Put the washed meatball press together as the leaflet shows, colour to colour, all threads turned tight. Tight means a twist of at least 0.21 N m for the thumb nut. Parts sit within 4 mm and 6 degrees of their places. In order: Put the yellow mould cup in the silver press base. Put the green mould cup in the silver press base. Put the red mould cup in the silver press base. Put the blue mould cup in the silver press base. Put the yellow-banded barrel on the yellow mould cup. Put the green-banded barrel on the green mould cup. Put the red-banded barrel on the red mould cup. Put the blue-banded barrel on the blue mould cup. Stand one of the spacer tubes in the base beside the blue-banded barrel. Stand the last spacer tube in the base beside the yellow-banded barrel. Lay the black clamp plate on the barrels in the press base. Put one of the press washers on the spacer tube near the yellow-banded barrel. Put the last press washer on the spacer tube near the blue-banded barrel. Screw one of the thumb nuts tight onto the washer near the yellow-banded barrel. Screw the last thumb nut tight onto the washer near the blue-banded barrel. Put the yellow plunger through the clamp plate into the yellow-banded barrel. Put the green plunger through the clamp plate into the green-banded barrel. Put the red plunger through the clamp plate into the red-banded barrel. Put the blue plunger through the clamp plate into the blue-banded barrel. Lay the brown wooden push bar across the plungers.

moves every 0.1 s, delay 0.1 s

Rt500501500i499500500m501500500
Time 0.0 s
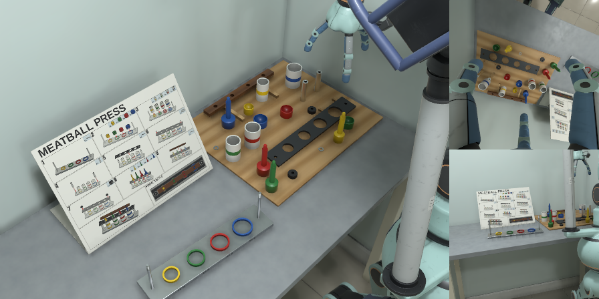C547 R571695507501600500415501447142t500418647i571541647m429541647e628622442

R497505503t500512500i490494500m510494500
R491512508
R484520515500501500500t500510499i491495499m509495499
R478528521500502500500t500507499i491495499m509495499
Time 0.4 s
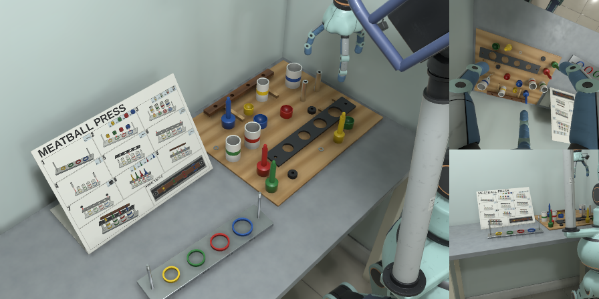C547 R569699509501600500415501447125t500429647i561535647m439535647e626622444

R474534524500502500500t500506500i490495500m510495500
R472536525t500505500i490494500m510494500
R471538526501502501500t500506500i489494500m511494500
R471539527501503501500t500507500i490494500m510494500
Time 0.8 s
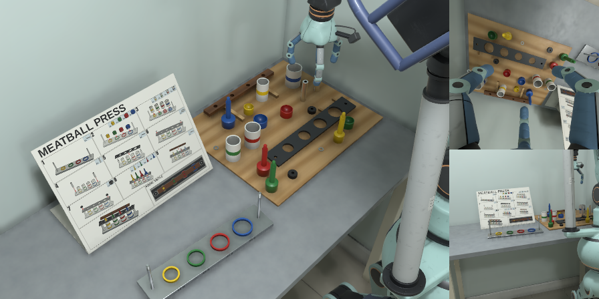C547 R556716521501600500413501450101t500438646i549528647m451528647e612628460

R471539527500503501500t500508500i490494500m510494500
R471538527500503501500t500508500i490494500m510494500
R470538528501502501500t500509500i490494500m510494500
R470538527501502501500t500509500i490494500m510494500
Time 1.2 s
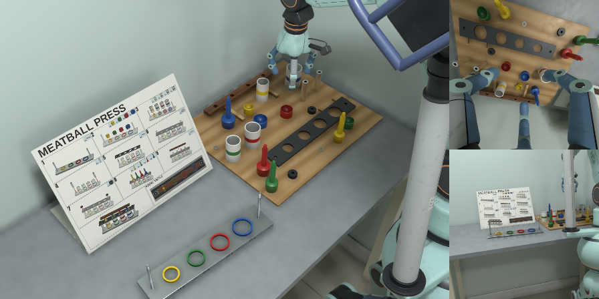C547 R545730531501600499411500453079t500446646i538522647m462522647e601635471

R470539527501503501500t500511500i490494500m510494500
R471539527t500512500i490494500m510494500
R471539527501502501500t500512500i496497500m504497500
R470538527501503501500t500512500i496498500m504498500
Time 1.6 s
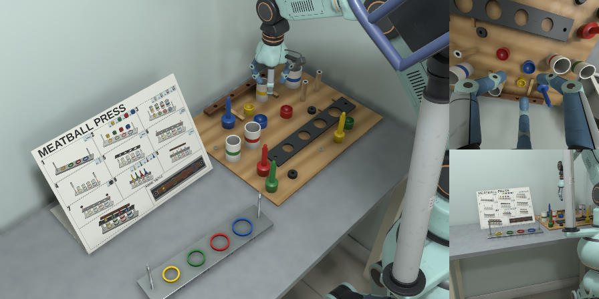C547 R532747543501600499410500456052t500460647i527515647m473515647e589649484

R473536525t500501500
R477535521501501501500t500506498i488493496m512493496
R484530515t500505500i499500500m501500500
R492523508t500509498i492496497m508496497
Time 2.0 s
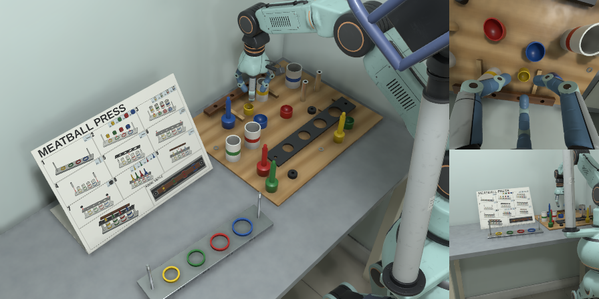C547 R521764553501600499409500459034t500470646i519511645m481511645e577670495

R498513503t500502501i505503502m495503502
R500505500t500500501
R500501500500501500500
hold
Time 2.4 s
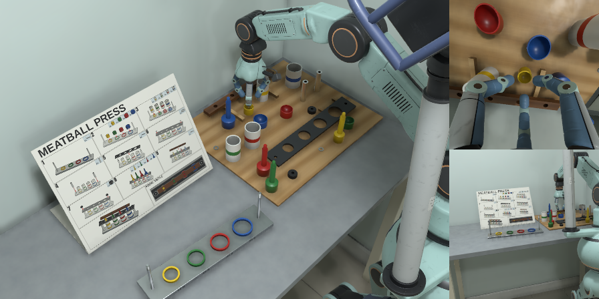C547 R520768554500600500409500459038t500472646i523513646m477513646e576672496

hold
hold
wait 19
R499508499
R499515499
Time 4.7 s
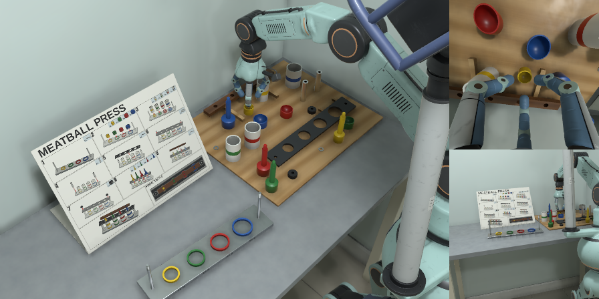C547 R520768554500600500409500459040t500472647i524514647m476514647e576673496

R499519499
R500518500
R500515500
R501511500
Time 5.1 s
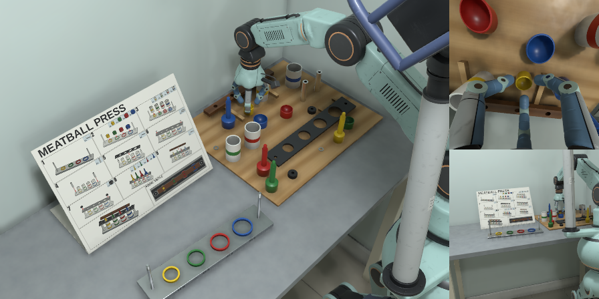C547 R520775554500600500409500459040t500472647i524514647m476514647e575676497

R500505500
hold
hold
R500500500
Rt500505500i495497500m505497500
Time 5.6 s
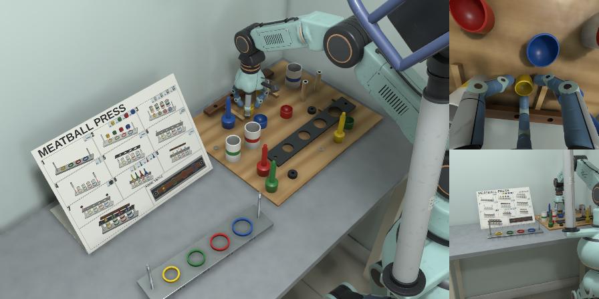C547 R520778554500600500409500459040t500472647i524514647m476514647e574677498

hold
Rt500505500i495497500m505497500
Rt500505500i495497500m505497500
Rt500501500i499499500m502498500
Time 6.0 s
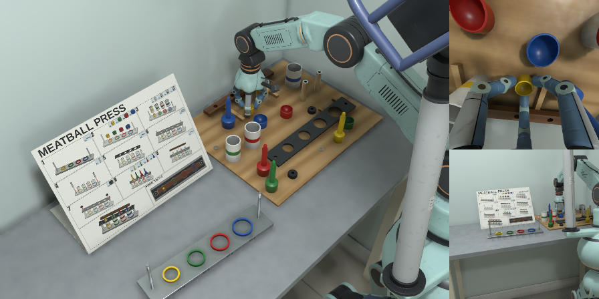C547 R520778554500600500409500459029t500477647i519512647m481511647e574677498

Rt500506497i492495496m508495496
Rt500512494i484491491m516491491
Rt500517492i479488487m521488487
R500498500i480489488m520488488
R500489500i481489489
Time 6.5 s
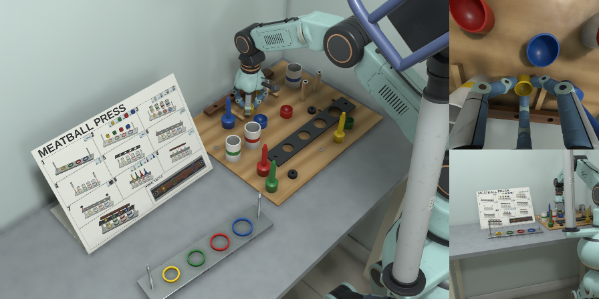C547 R520778554500600500409500459026t500478646i518510646m482510646e574677498

R500478499
R499466494
R499459486
R497459473
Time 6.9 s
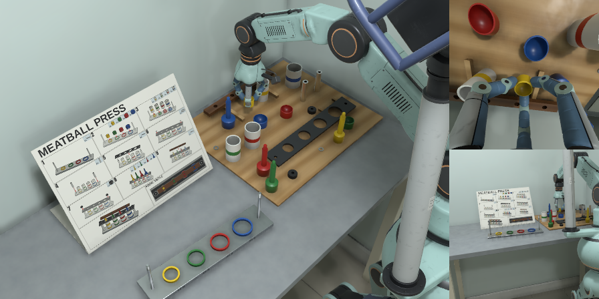C547 R520764551500600500409500459026t500478646i518510646m482510646e576669494

R495466461
R494478453
R494488447500501499500
R493495445
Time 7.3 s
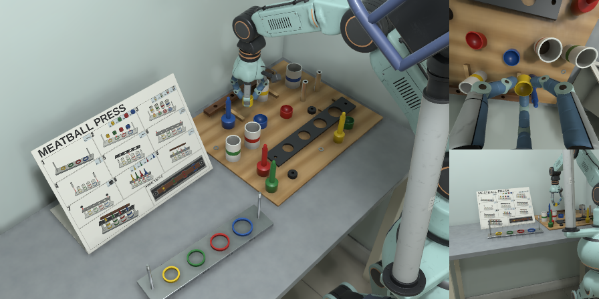C547 R517754532500600501408500460026t500478646i518510646m482510646e579654482

R491497444499501500500
R489499446499501500500
R487501445499501500500
R485502447499501500500
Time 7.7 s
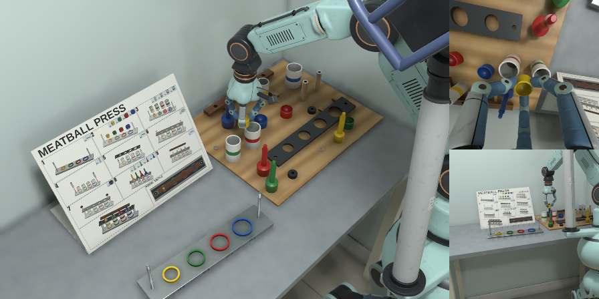C547 R513753510500600501408500461026t500478646i518510646m482510646e580648474

R483503448
R482504448499501500500
R480505448
R479505448499501500500
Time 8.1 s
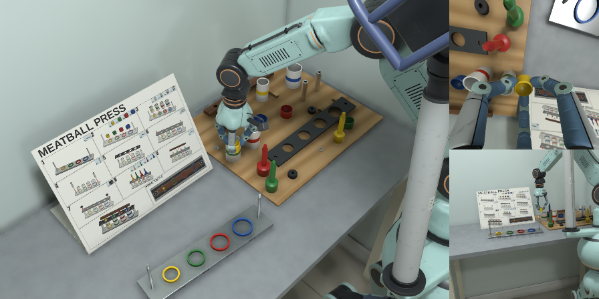C547 R505755484500600501407500463026t500478646i518510646m482510646e575646463

R478506449
R477507449499501500500
R477507450
R476507450500501500500
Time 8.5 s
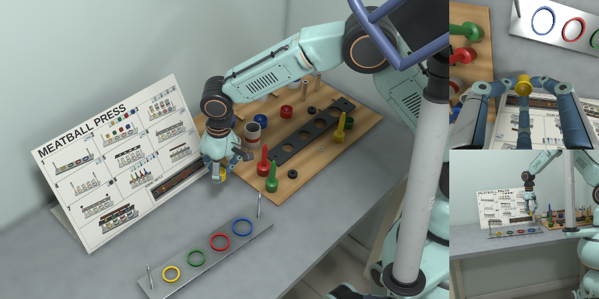C547 R495758462501600500407501464026t500478646i518510646m482510646e568649454

R475508451i481490490m519487489
R475509451499501501500
R475508451499501501500
R476508451
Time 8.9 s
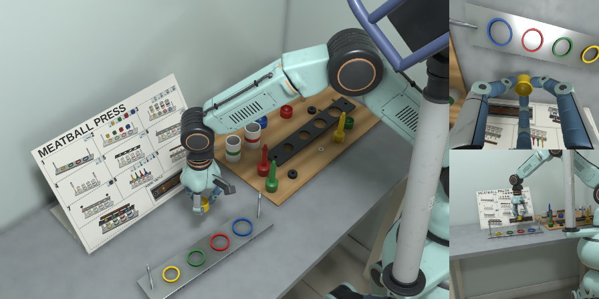C547 R484761440500600500406500465026t500478646i517510646m482510646e560656444

R476508451500501500500
R475508451
R475509451
R478510456499501501500
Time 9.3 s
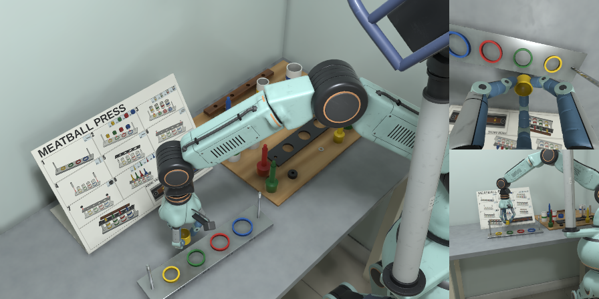C547 R475764421501600501406501466026t500478646i517510646m482510646e553664435

R482511464
R488513477
R495515491
R499510498
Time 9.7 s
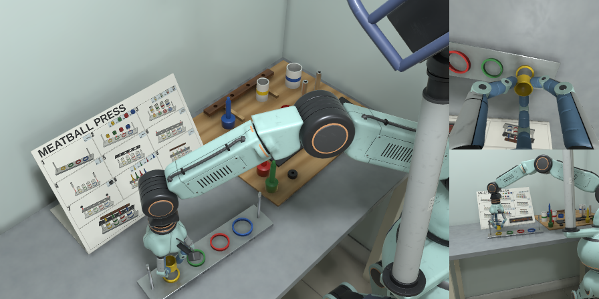C547 R468771408500600500405500467026t500478646i517510646m482510646e547676426

hold
Rt500517492i482490491
hold
hold
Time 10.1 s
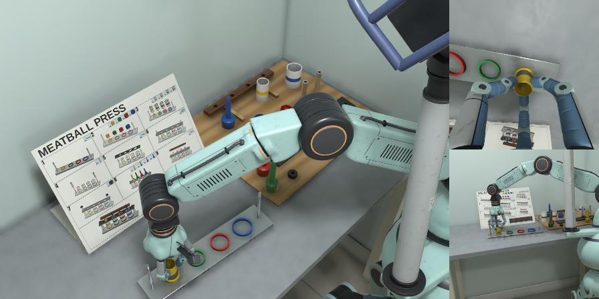C547 R468771408500600500406500467026t500478646i517510646m482510646e547676426

R500503500
R500506499501500499500
R500508499502500499500
R500507499
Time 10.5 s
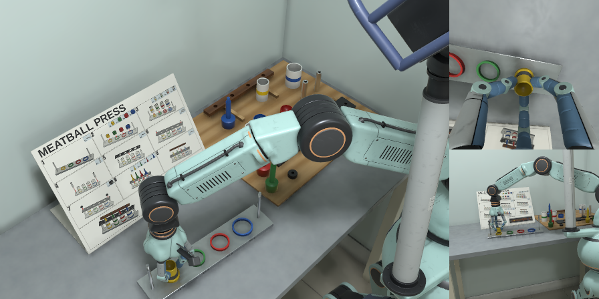C547 R468773408501600501406501467026t500478646i517510646m482510646e546677426

R501508499
R501508500
R500506500
R499505500
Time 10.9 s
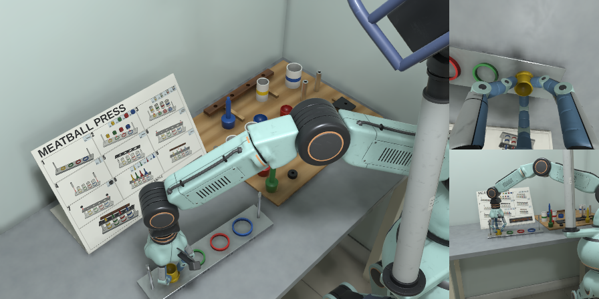C547 R468776408501600502406501467026t500478646i517510646m482510646e546679425

hold
R500501500
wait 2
Rt500509496i491494496m510494495
Rt500500501i499500500m501500500
Rt500498500i502501500m498501500
Rt500496500i503502500m497502500
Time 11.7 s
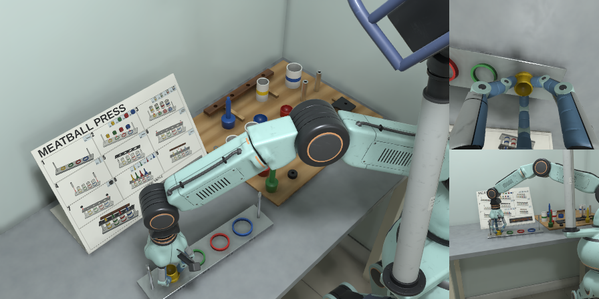C547 R468777408501600502406501467029t500477647i519511647m481511647e545680425

Rt500493500i507504500m493504500
Rt500493500i507504500m493504500
Rt500496500i505503500m495503500
Rt500499500m498501500
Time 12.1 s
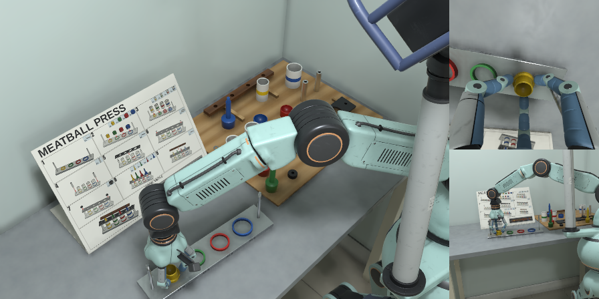C547 R468777408501600502406501467043t500470647i525514646m475514647e545680425

hold
hold
R500494500
R500485500
R506477505500499500500
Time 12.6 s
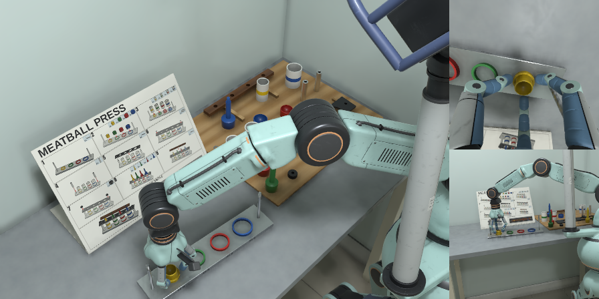C547 R468775408501600502406501467044t500470647i526515646m474515647e546678425

R515473515500498500500
R524475525500496500500
R531481532500495500500
R535485536500494499500
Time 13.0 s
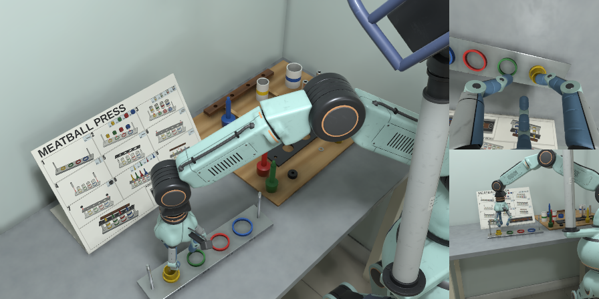C547 R478764417500600501407500462045t500470647i526515646m474515647e554663432

R537485538500493499500
R538485538500493499500
R537485537500493499500
R537486537500492500500
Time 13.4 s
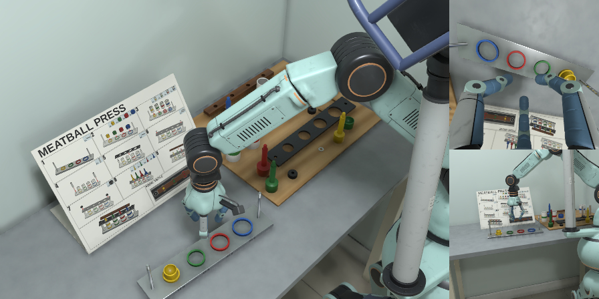C547 R492759432500600501411500454045t500470647i526515646m474515647e563651440

R537486538500492499500
R536487537501492499500
R536488537501492499500
R536488537500491499500
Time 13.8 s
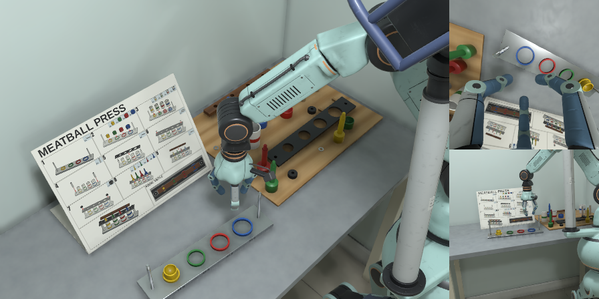C547 R508753448499600501418500443045t500470647i526515646m474515647e577640448

R537489538500491499500
R537490538500491499500
R538491539501491499500
R538492539501491500500
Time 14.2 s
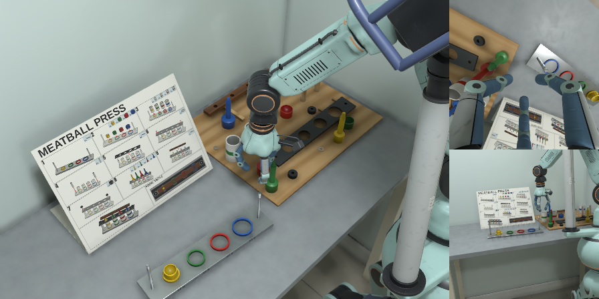C547 R526748466500600501427500431045t500470647i526515646m474515647e594632454

R537494539500490500500
R537495539500490499500
R538496539501491499500
R538497539501491499500
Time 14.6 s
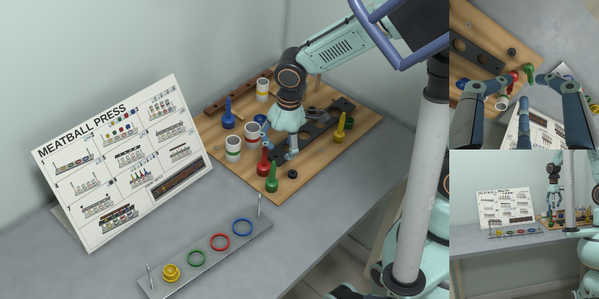C547 R543745483499600500438500422045t500470647i526515646m474515647e606628456

R538498539501491499500
R537500539500491499500
R537501539500491499500
R538502540501491499500
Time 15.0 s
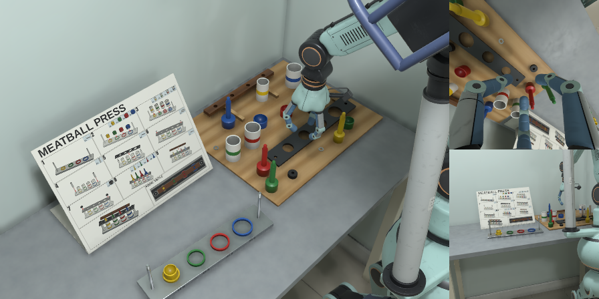C547 R559745500499600499449499414045t500470647i526515646m474515647e612627458

R538502540501491499500
R537502539501492499500
R538503540501493499500
R538505540501493499500
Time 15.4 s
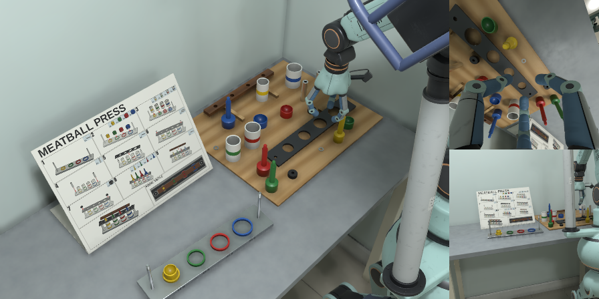C547 R576746517499600500460499408045t500470647i526515646m474515647e614628462

R538506540501493499500
R536513538501493499500
R531524533501493500500
R525533527501494499500
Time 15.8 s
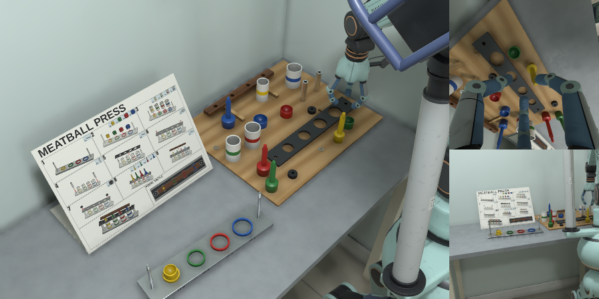C547 R590750531499600500469499405045t500470647i526515646m474515647e614630468

R516537518500496499500
R508535510500497499500
R503526504501499500500
R501516501
